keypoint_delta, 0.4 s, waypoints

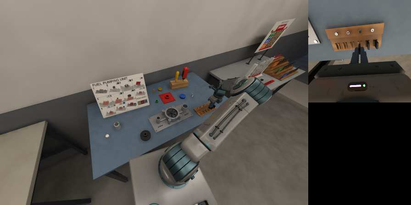R 494 687 569, 0 100 0, 90 0 44, 5. Base. Camera 758, 0 75 66, 100 0 0

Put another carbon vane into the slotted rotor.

R374457425503499506497499494
